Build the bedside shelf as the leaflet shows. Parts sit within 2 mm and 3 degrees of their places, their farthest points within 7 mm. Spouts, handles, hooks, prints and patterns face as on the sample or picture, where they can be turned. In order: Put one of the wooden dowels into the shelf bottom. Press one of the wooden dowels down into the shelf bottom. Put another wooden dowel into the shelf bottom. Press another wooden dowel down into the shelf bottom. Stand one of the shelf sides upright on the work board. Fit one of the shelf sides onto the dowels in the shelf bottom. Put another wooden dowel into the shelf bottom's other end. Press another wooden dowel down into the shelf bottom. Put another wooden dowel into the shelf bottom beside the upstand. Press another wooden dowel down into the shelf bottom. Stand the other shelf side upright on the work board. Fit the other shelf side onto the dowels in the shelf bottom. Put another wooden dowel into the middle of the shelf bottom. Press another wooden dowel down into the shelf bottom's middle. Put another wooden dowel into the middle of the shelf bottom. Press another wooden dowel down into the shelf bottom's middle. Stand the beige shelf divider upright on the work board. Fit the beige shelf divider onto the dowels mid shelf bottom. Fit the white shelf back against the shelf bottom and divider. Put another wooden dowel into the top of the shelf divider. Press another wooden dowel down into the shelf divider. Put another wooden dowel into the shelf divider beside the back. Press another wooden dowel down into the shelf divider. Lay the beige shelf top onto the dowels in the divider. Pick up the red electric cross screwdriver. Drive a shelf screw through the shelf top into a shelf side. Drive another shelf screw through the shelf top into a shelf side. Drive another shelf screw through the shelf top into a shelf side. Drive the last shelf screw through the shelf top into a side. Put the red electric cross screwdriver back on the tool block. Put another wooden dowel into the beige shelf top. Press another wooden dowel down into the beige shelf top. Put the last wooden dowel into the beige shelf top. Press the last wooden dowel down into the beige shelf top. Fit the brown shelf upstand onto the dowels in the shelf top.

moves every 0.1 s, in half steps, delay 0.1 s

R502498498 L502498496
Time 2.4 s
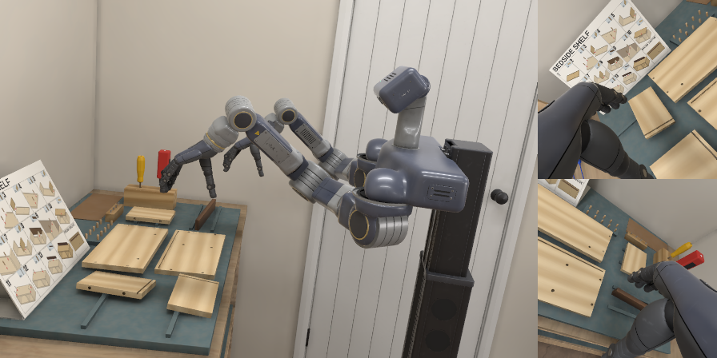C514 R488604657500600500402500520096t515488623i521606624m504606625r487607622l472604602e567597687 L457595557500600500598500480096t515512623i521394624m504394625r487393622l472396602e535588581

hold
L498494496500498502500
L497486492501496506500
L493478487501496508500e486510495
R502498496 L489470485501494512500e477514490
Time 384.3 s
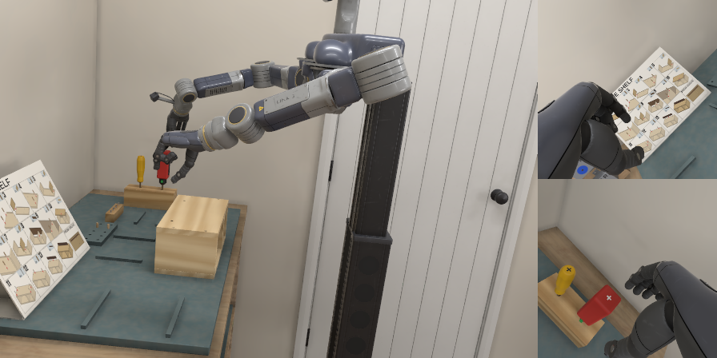C514 R416599727494600502476496597075t515501624i521592625m504592625r488593622l472594607e498529730 L445579539460591513585542467022t515479624i515427625m507457574r490460566l479461559e550511490

R480512522497532494500
R482510520497526494500
R488508515498518496500
R495504510498512498500
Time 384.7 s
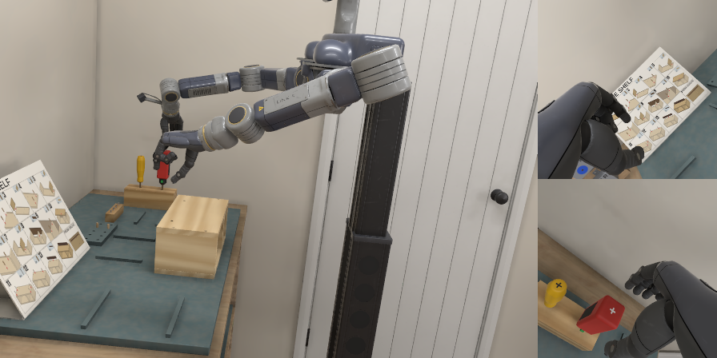C514 R412602732499600499499501600075t515501624i521592625m504592625r488593622l472594607e489533723 L445579539460591513585542467022t515479624i515427625m507457574r490460566l479461559e550511490

R500500504
R502498500500502500500
hold
R502500500
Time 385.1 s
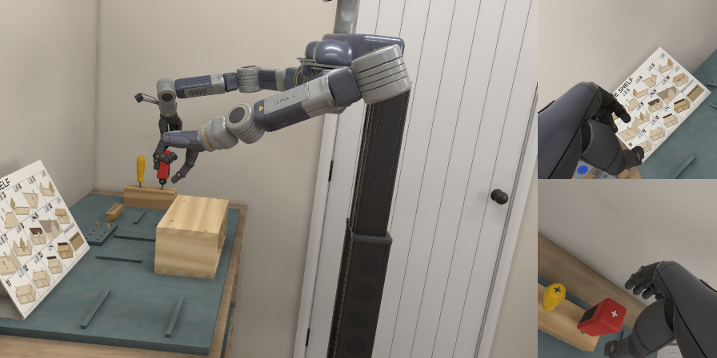C514 R411603732500600499503501600075t515501624i521592625m504592625r488593622l472594607e487534721 L445579539460591513585542467022t515479624i515427625m507457574r490460566l479461559e550511490

Rt500502500i500497500m500497500r500498500l500495502
R500508502t500504500i500495500m500495500r500495500l500490502
R500520504t500504500i500495500m500495500e497504494
R502540502t500504500i500495500m500495500r500495500
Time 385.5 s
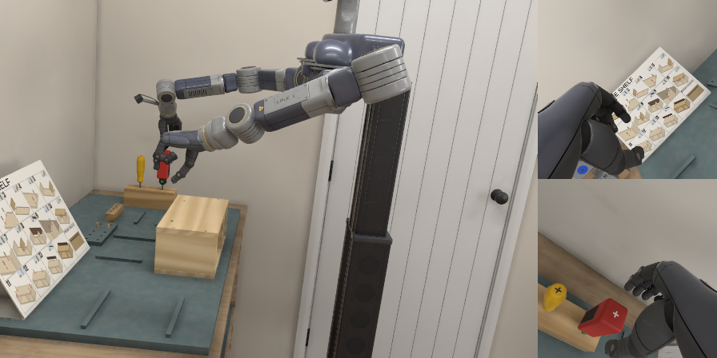C514 R411604733500600499503501600070t515504624i521589625m504589625r488590622l472587610e486535720 L445579539460591513585542467022t515479624i515427625m507457574r490460566l479461559e550511490

R500558502502500502500t500504500i500495500m500495500r500495500l500496500
R500568500t500504500i500495500m500495500r500495500l500496500
R502568500t500504500i500495500m500495500r500495500l500496500
R504556500t500504500i500495500m500495500r500495500l500496500
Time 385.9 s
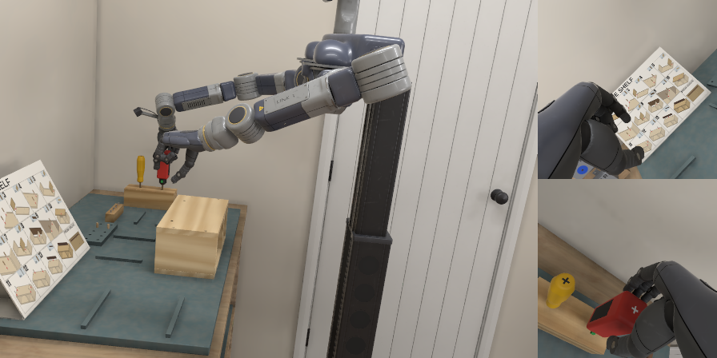C514 R410617733499600500503500600059t515508624i521583625m504583625r488584622l472581609e485541718 L445579539460591513585542467022t515479624i515427625m507457574r490460566l479461559e550511490

R504542500t500504500i500495500m500495500r500495500l500496500
R504524500t500504500i500495500m500495500r500495500l500496500
R502508500t500504500i500495500m500495500r500495500l500496500e495498493
Rt500505500i500495500m500495500r500495500l501496500
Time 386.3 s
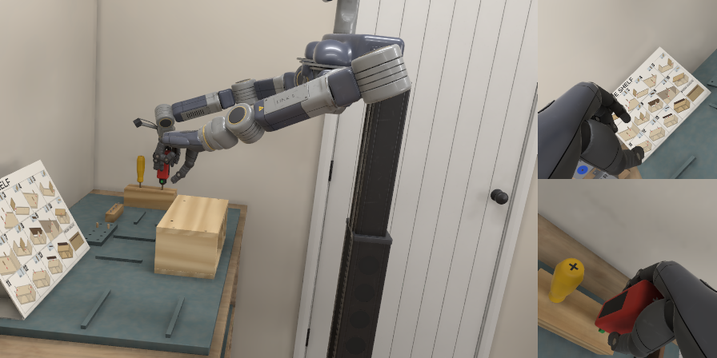C514 R410625733499600500503500600048t515513624i521576625m504577625r488578622l472576609e484546715 L445579539460591513585542467022t515479624i515427625m507457574r490460566l479461559e550511490

R502498500t500505500i500495500m500495500r500495500l501495500
Rt500505500i500495500m500495500r500495500l500495500
Rt500501500i500495500m500495500r500495500l500496500
Rt500503500i500499500m500499500r500494500
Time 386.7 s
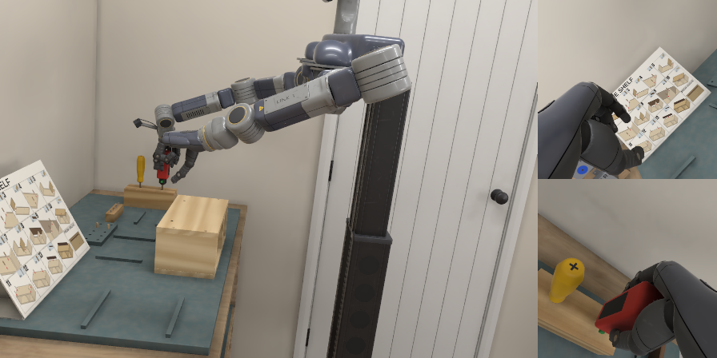C514 R410625733499600500503500600039t515517625i521571626m504571625r488572622l472570609e484546715 L445579539460591514585542467022t515479624i515427625m507457574r490460566l479461559e550511490

Rt501512498i500496499m500499499
Rt502521496i500492498m500497499
Rt502523495i500489497m500495498
Rt502522495i500486497m500492498r500499500l500499500
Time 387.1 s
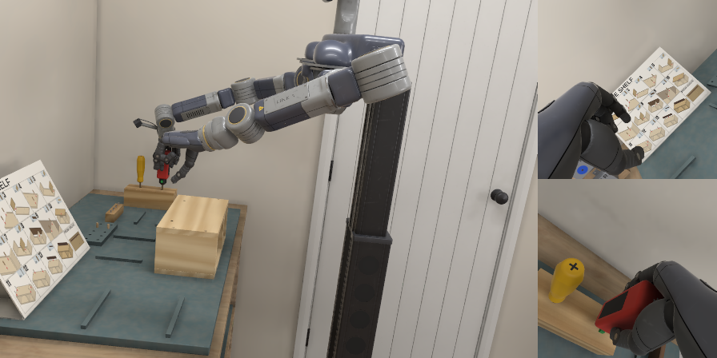C514 R410625733499600500503500600037t515519624i521571626m504572625r488567622l472569609e484546715 L445579539460591513585542467022t515479624i515427625m507457574r490460566l479461559e550511490

R504498498m500491498r500497500l500498500
hold
Rt501522495
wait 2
R502488500
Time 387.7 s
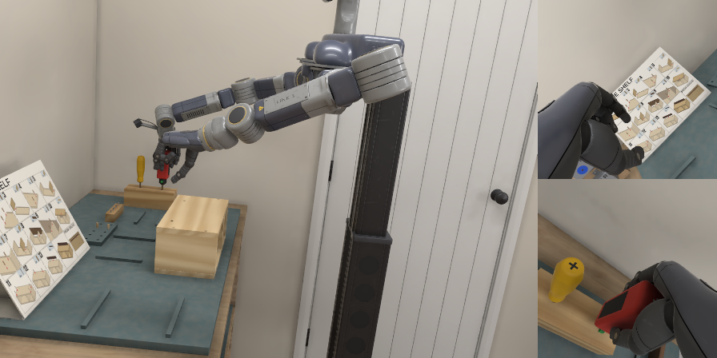C514 R411625733499600500503500600036t516519624i521571626m504571626r488565622l472567610e484545715 L445579539460591513585542467022t515479624i515427625m507457574r490460566l479461559e550511490

R502474500
R502450500
R504428498
R502410498500498500500
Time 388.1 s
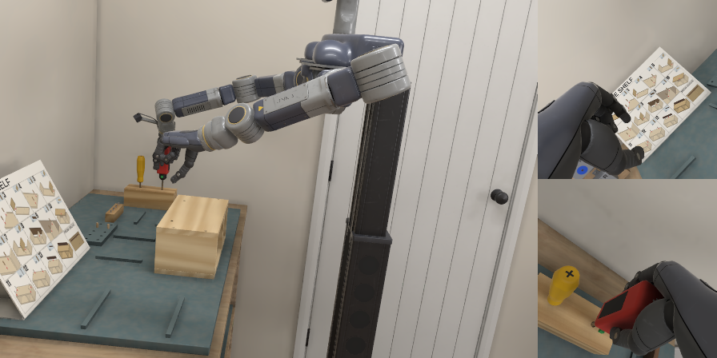C514 R410618733499600500503500600036t515519624i521571626m504571626r488565622l472567610e485543717 L445579539460591513585542467022t515479624i515427625m507457574r490460566l479461559e550511490

R499406494e503450512
R492422481500492500500e496456504
R479446466500486500500e487472491
R465476446498478500500e474490477
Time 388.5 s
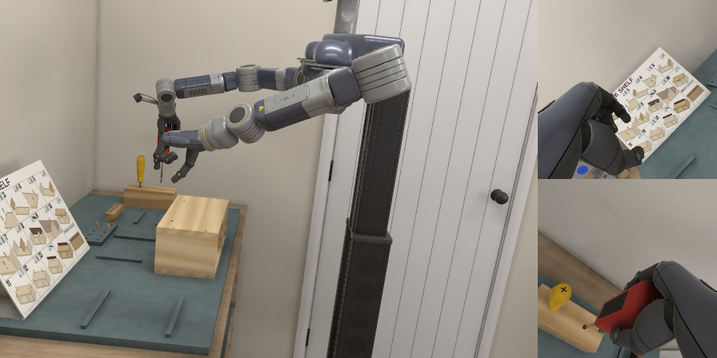C514 R409601730499600500498500600036t515519624i521571626m504571626r487565622l472567610e486533720 L445579539460591513585542467022t515479624i515427625m507457574r490460566l479461559e550511490

R455500431500470500500e467502467
R450516421500466500500e468510461
R448520418500464500500e462514454
R448524416500464500500e465518450
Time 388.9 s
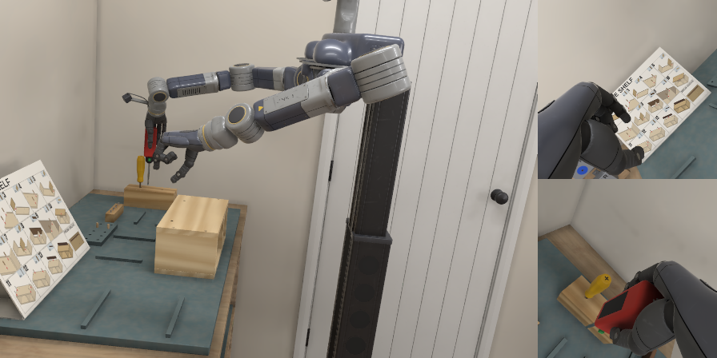C514 R398602715500600499476501597036t515519624i521571626m504571626r487565622l472567610e480533714 L445579539460591513585542467022t515479624i515427625m507457574r490460566l479461559e550511490

R446522416500464502500e465514446
R446522418500464502500
R448524418500464500500
R451524423500466500500
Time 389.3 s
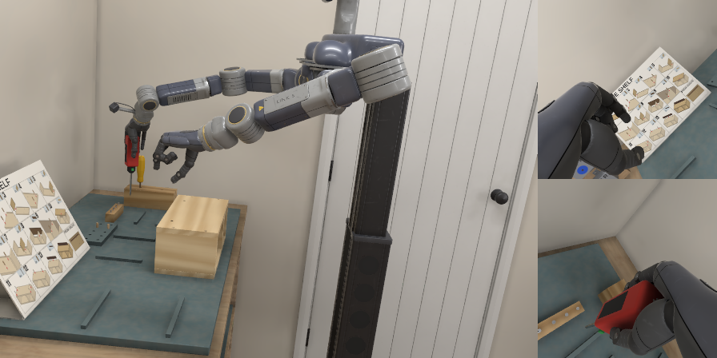C514 R386608697500600500450500587036t515519624i521571626m504571626r487565622l472567610e473536703 L445579539460591513585542467022t515479624i515427625m507457574r490460566l479461559e550511490

R455522429500470502500
R465520446500476502500
R480518464500484502500t500522495
R491510485500492502500 L504498502
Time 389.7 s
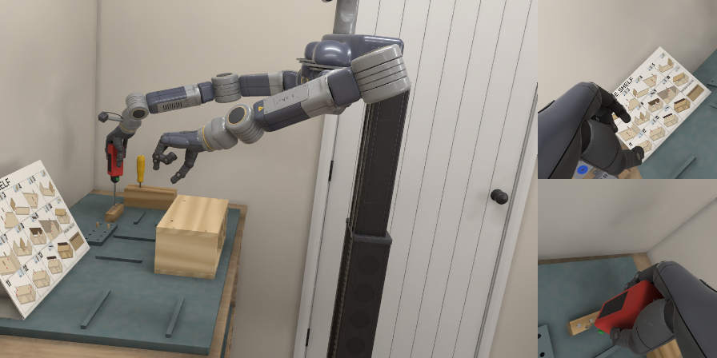C514 R377614682500600500433500575036t515519624i521571626m504571626r487565622l472567610e468541689 L445580539460591514585542467022t515479624i515427625m507457574r490460566l479461559e550511490

R498504496
hold
R504498502
hold
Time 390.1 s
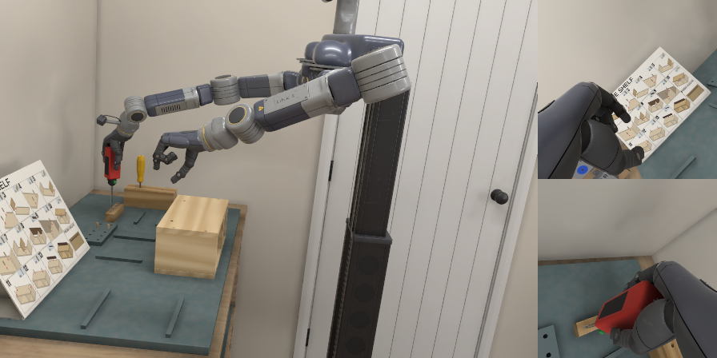C514 R375615681500600500432500573036t515519624i521571626m504571626r487565622l472567610e467543686 L445579539460591514585542467022t515479624i515427625m507457574r490460566l479461559e550511490

hold
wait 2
R506496503
hold
hold
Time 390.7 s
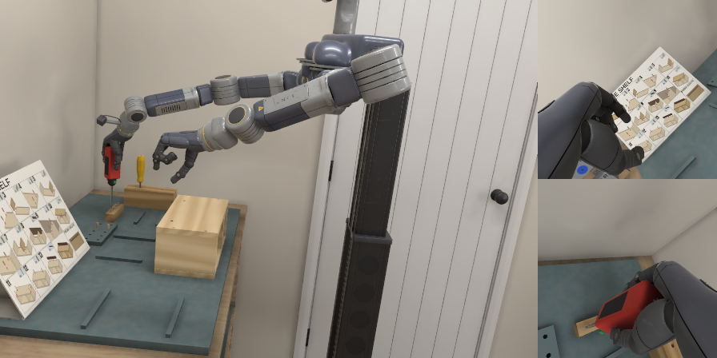C514 R375615681500600500432500573036t515519624i521571626m504571626r487565622l472567610e467543686 L445580539460591514585542467022t515479624i515427625m507457574r490460566l479461559e550511490

hold
R502498502
R502500504
R502504502498498500500
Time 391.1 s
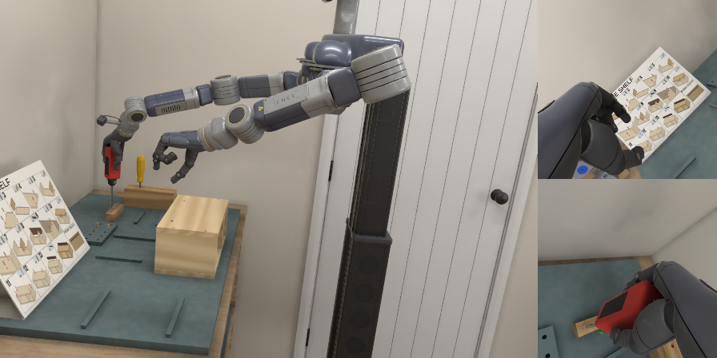C514 R375616681500600500432500573036t515519624i521571626m504571626r487565622l472567610e467543686 L445579539460591514585542467022t515479624i515427625m507457574r490460566l479461559e550511490

R502508502
R502508502
R502508500
R506510499
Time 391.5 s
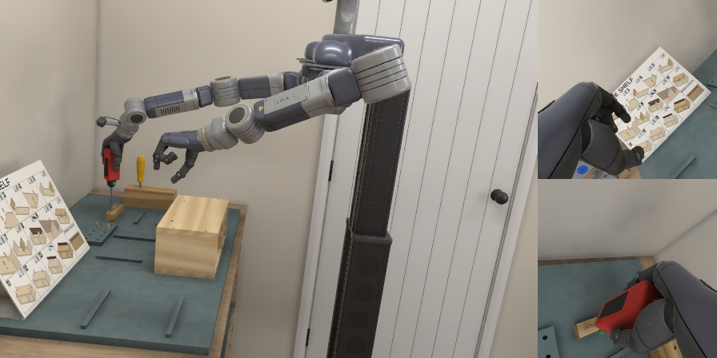C514 R375617682500600499431501573036t515519624i521571626m504571626r487565622l472567610e467544685 L445579539460591514585542467022t515479624i515427625m507457574r490460566l479461559e550511490

R508512497
R508512503
R505510507
hold
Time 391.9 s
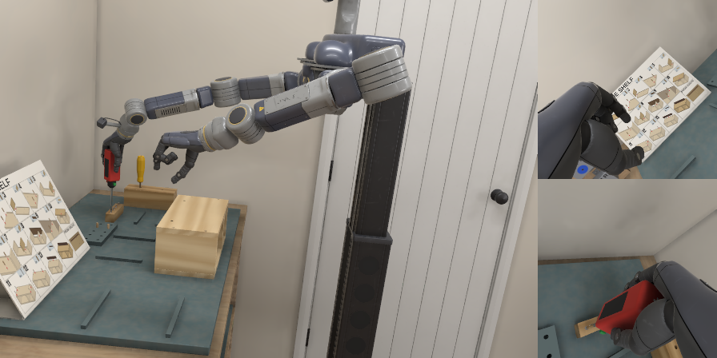C514 R375618681499600499431500573036t514519624i521570626m504571626r487565622l472567610e467545684 L445579538460591514585542467022t515479624i515427625m507457574r490460566l479461559e550511490

R506506503
R504498500
R504486500
R504472500e497480508
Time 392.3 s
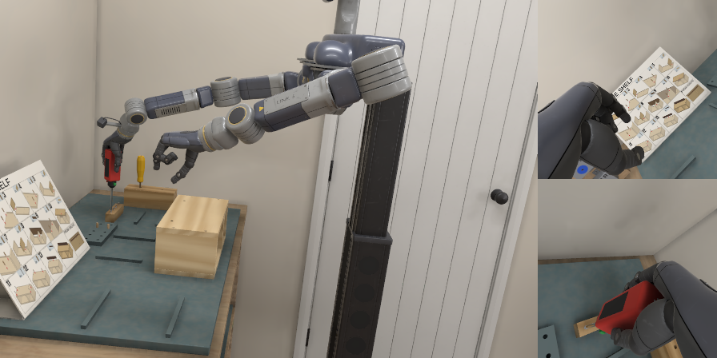C514 R375617681500600499431501573036t514519624i521570626m504571626r487565622l472567610e467544685 L445580539460591514585542467022t515479624i515427625m507457574r490460566l479461559e549511490

R504458502t503522495i499487497m501491497
R506456503
R506462503
R504474500
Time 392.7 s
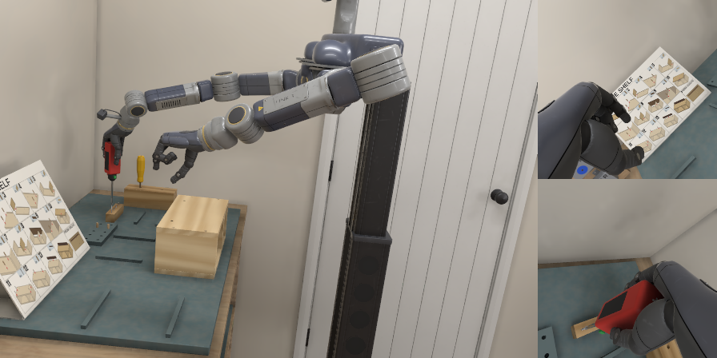C514 R375610682500600499431501573036t515519624i521571626m505571626r487565622l472567610e467540688 L445579539460591514585542467022t515479624i515427625m507457574r490460566l479461559e550511490

R504486500
hold
hold
hold
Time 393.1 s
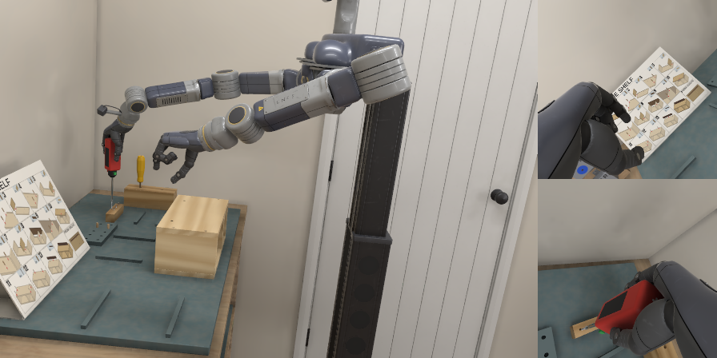C514 R375608682500600499431501573036t515519624i521571626m505571626r487565622l472567610e467539689 L445580539460591514585542467022t515479624i515427625m507457574r490460566l479461559e550511490

hold
R504490502
R506484501
R513474489500496502500
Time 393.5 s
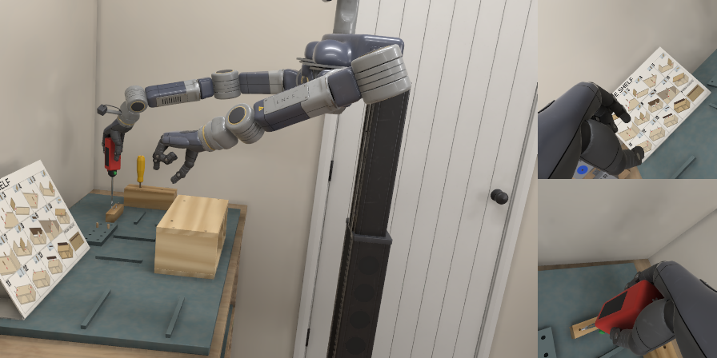C514 R375607682500600499431501573036t515519624i521571626m505571626r487565622l472567610e467538689 L445579539460591514585542467022t515479624i515427625m507457574r490460566l479461559e550511490

R524464478500490502500
R540452464500482500500e514468544
R551442451500476500500e514460544
R562438440500472498500e518460542
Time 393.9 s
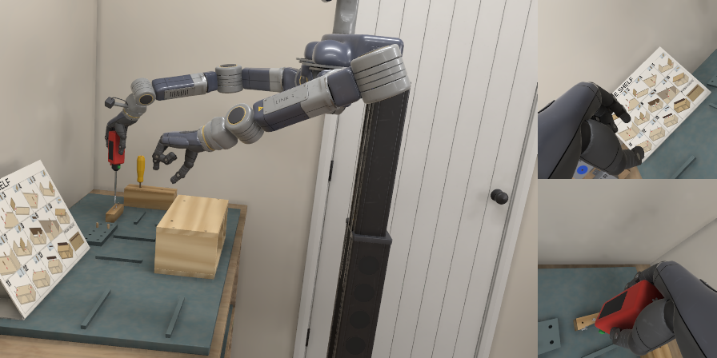C514 R381599675499600499424500565036t515519624i521571626m505571626r487565622l472567610e469534696 L445580539460591514585542467022t515479624i515427625m507457574r490460566l479461559e550511490

R567438434498468498500e518464538
R567440432498466500500e517468532
R567442432500468500500e516464524
R568450428500466500500e511474515
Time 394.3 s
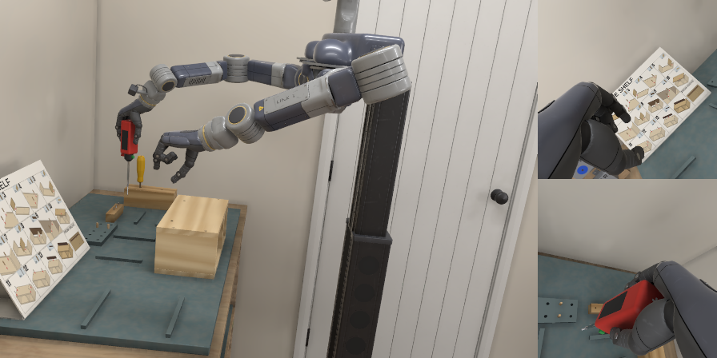C514 R395586661499600499411500546036t515519624i521571626m505571626r487565622l472567610e474525706 L445579539460591514585542467022t515479624i515427625m507457574r490460566l479461559e550511490

R570460427498466498500e509480511
R572472425498464498500e507484509
R576486423498462500500e504492504
R578492421498462500500e500496500
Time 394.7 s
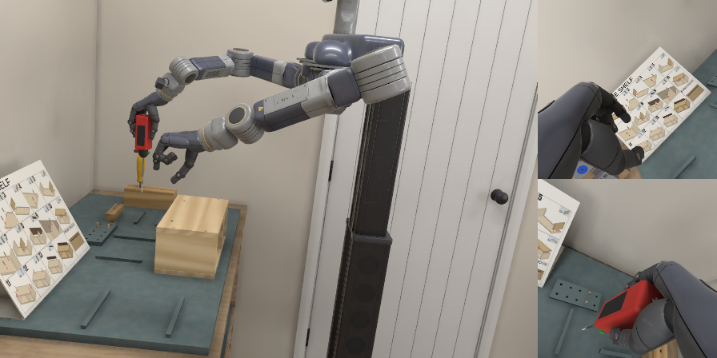C514 R410580645500600499402500521036t515519624i521571626m505571626r487565622l472567610e476520709 L445579539460591514585542467022t515479624i515427625m507457574r490460566l479461559e550511490

R578496421500462500500e493500489
R576498421500462500500e490498483
R576498421500462498500e488500483
R578498421500462498500e484502476
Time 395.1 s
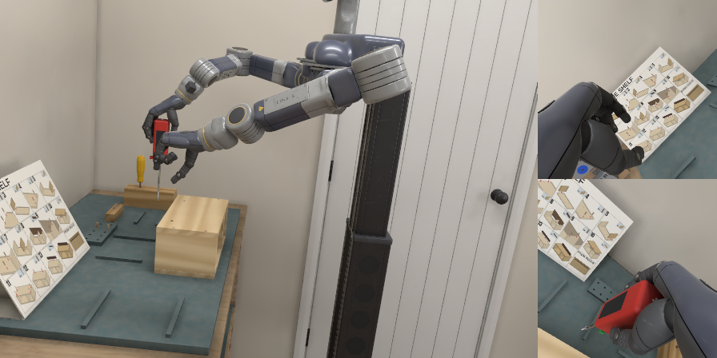C514 R427579628500600499400500492036t515519624i521571626m505571626r487565622l472567610e475519707 L445580539460591513585542467022t515479624i515427625m507457574r490460566l479461559e550511490

R578496421498464500500e483500472
R578496421498462500500e481500466
R578496421498462500500e480502460
R578498421500462500500e477506449
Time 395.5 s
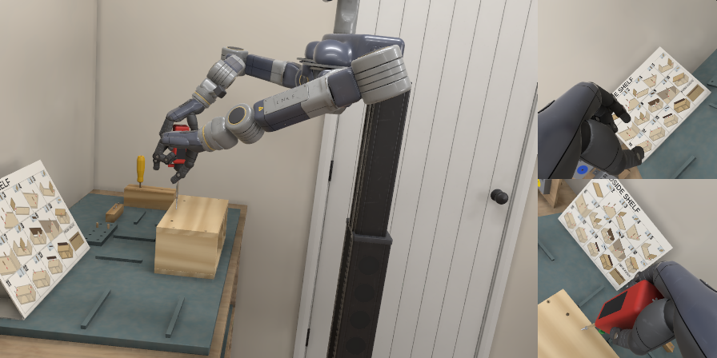C514 R443579610501600499407500464036t515519624i521571626m505571626r487565622l472567610e471519701 L445580539460591514585542467022t515479624i515427625m507457574r490460566l479461559e550511490

R576498423500462500500e477506445
R574498425498464500500e480504444
R567502432498468500500e483502446
R555504449500474500500
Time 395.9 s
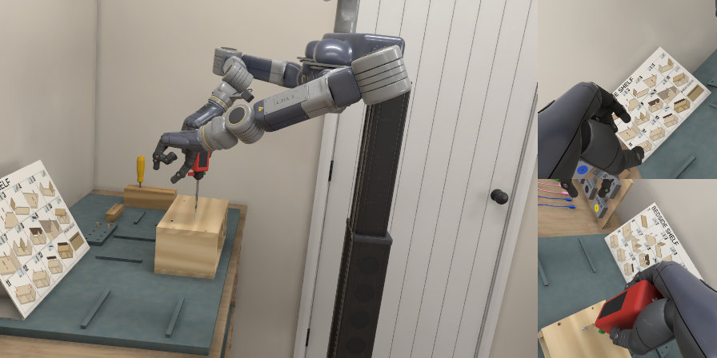C514 R459579593501600499420500440036t515519624i521571626m505571626r487565622l472567610e467520689 L445579539460591514585542467022t515479624i515427625m507457574r490460566l479461559e550511489

R540506466500482500500
R522504482498490500500
R509506495
R504502502
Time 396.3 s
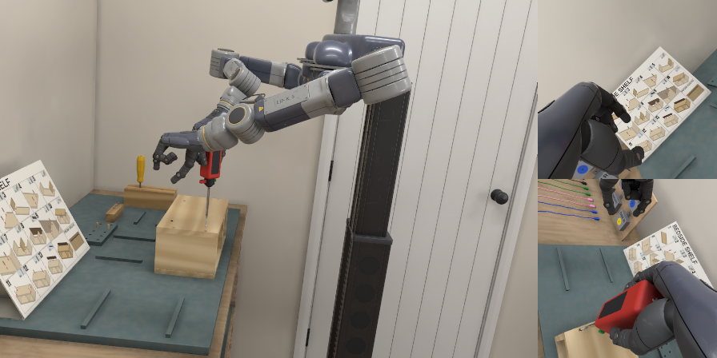C514 R466581586501600499428500431036t515519624i521571626m505571626r487565622l472567610e465522682 L445580538460591514585542467022t515479624i515427625m507457574r490460566l479461559e550511490

Rt500522495r501499499
hold
hold
hold
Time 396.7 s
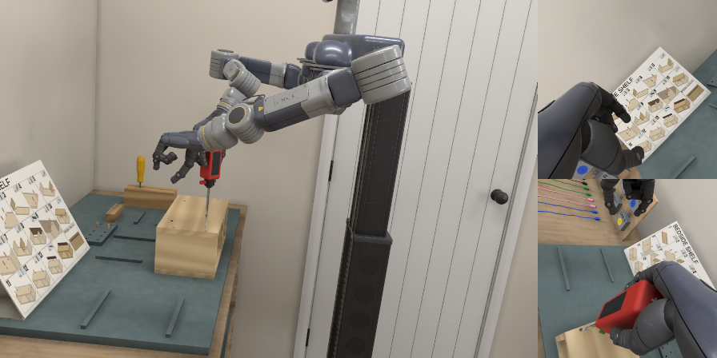C514 R466582586501600498428500431036t515519624i521570626m505571626r488565622l472567610e465522682 L445579539460591514585542467022t515479624i515427625m507457574r490460566l479461559e550511490

hold
R502498504
hold
R502498502
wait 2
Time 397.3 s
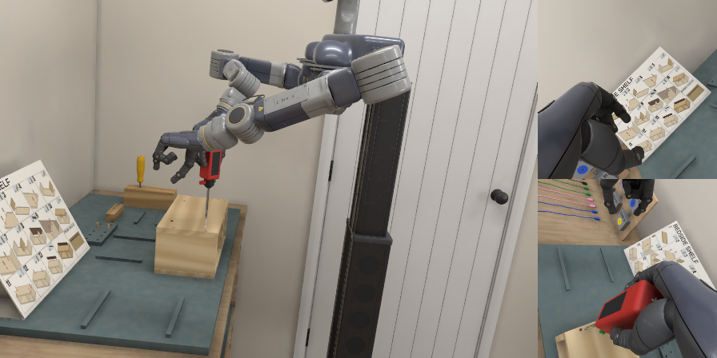C514 R466582586501600498427500431036t515519624i521570626m505571626r488565622l472567610e465522682 L445579539460591514585542467022t515479624i515427625m507457574r490460566l479461559e550511490

hold
R504496502
R504496502498500500500
R504494502
R504496502498500498500
hold
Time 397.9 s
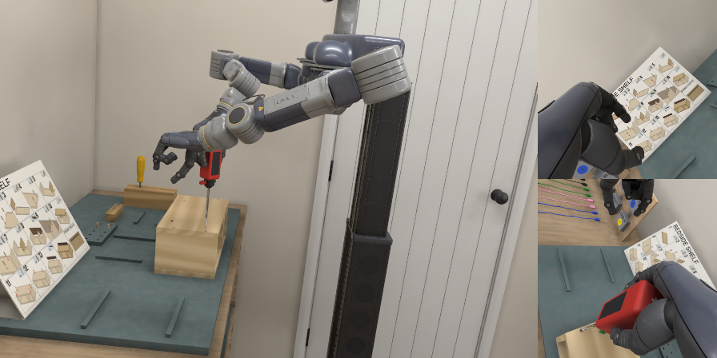C514 R466582586501600498427499431036t515519624i521570626m505571626r488565622l472567610e465523682 L445580539460591514585542467022t515479624i515427625m507457574r490460566l479461559e550511490

Rt502522495
hold
hold
R502500502
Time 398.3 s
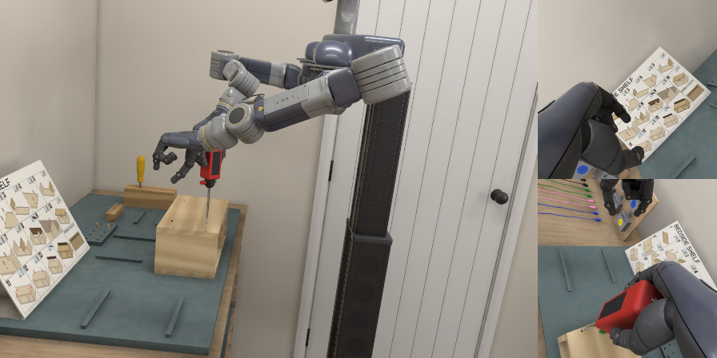C514 R466582586502600497427500431036t515519624i521570626m505571626r488565622l472567610e465523682 L445580539460591514585542467022t515479624i515427625m507457574r490460566l479461559e550511490

R502502502
R504510504
R504516504500498500500
R504520502
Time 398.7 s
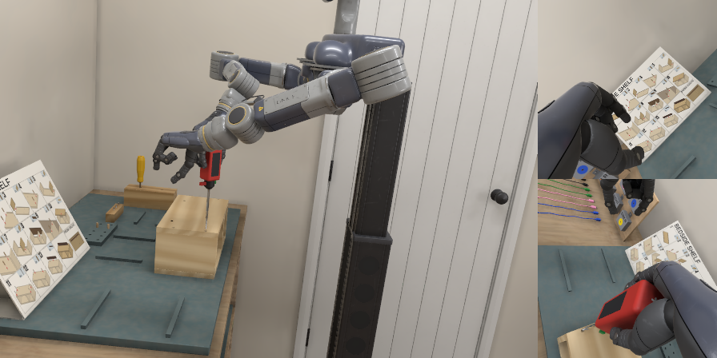C514 R466583586502600497427500431036t515519624i521570626m505571626r488565622l472567610e465524682 L445579539460591514585542467022t515479624i515427625m507457574r490460566l479461559e550511490

R502520502e498510498
R502518502e500506498
R504518502e500508498
R504512502e500508498
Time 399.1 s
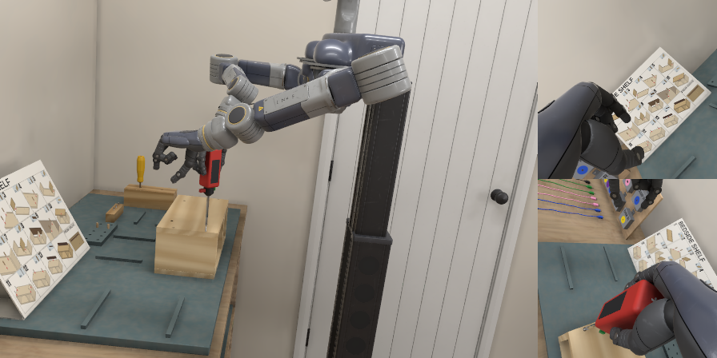C514 R466588586503600497428500431036t515519624i521570626m505571625r488565622l472567610e465526682 L445579539460591514585542467022t515479624i515427625m507457574r490460566l479461559e550511490

R504512504e500508498
R502514504e500510498
Re500508498
hold
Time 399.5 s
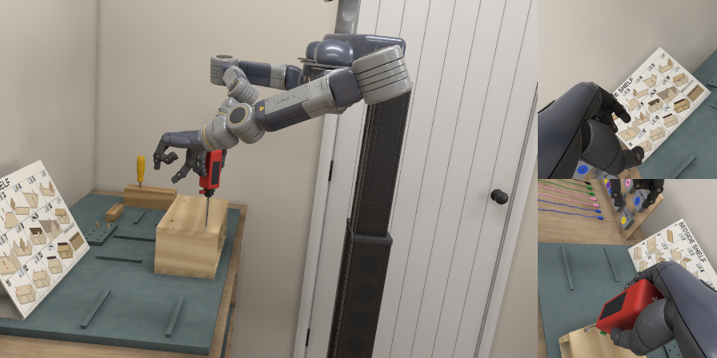C514 R466589586502600497428499430036t514519624i521570626m505571625r488565621l472567610e465527682 L445579539460591514585542467022t515479624i515427625m507457574r490460566l479461559e549511490

hold
Rt505522495m499491497
hold
R505514507500502500500t507538488i499479493m500487495
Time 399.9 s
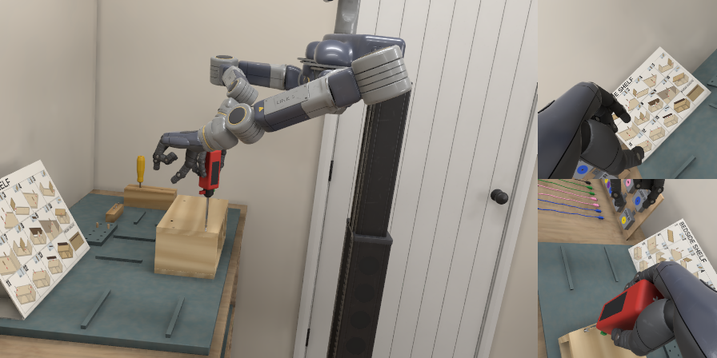C514 R466589585502600497428499430036t513519624i521570626m505571625r488565621l472567610e465527682 L445580539460591514585542467022t515479624i515427625m507457574r490460566l479461559e549511490

R503518506t509553475i499470488m500483493
R503522506t509554474m501482493
R503524506i498469487m500481493l500499500
R503524506t508553473i496470488m500482494r499499500
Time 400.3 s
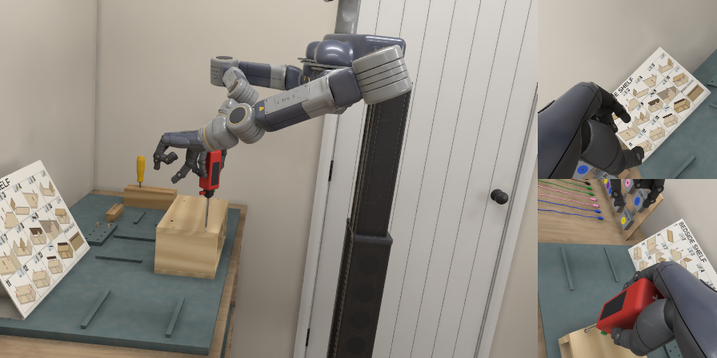C514 R466589585502600496428499430035t513520624i524569625m505572625r488565621l472567610e465528682 L445579539460591514585542467022t515479624i515427625m507457574r490460566l479461559e549511490

R501526506t510553473
R501526506
R503526506
hold
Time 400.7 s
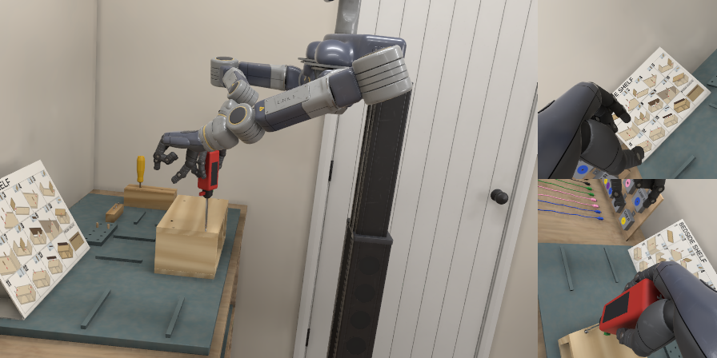C514 R466590585501600496428498430034t507522623i521570625m504574625r487566622l472566610e465528682 L445579539460591514585542467022t515479624i515427625m507457574r490460566l479461559e549511489

R505526509
R505526509
hold
R503526506
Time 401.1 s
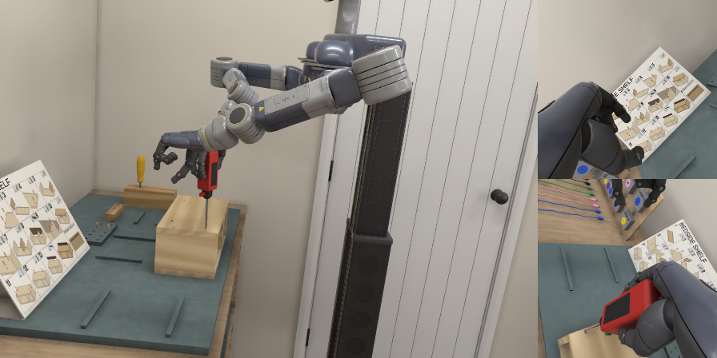C514 R466590585501600496428498430034t505523623i521570625m505575625r487566622l472566610e465529682 L445579539460591514585542467022t515479624i515427625m507457574r490460566l479461559e549511490

R503526506
R505526509
R505526509
Rt517550475
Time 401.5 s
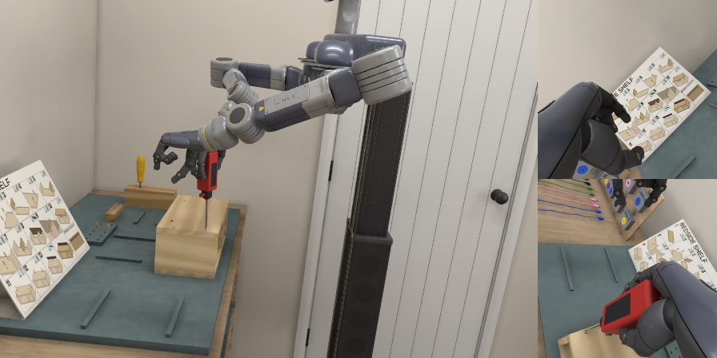C514 R466591585501600496429498430034t503523622i521570625m505575626r487567622l472566610e465529682 L445579539460591514585542467022t515479624i515427625m507457574r490460566l479461559e549511490

R503526508
R503526508
R505526509
hold
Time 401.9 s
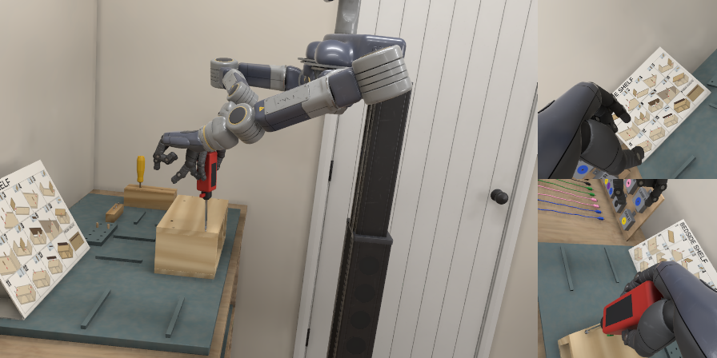C514 R466591585501600496429498430033t500524622i521569625m505575626r487568622l472566610e465529682 L445579539460591514585542467022t515479624i515427625m507457574r490460566l479461559e549511490

R505526509
hold
R505526509
hold
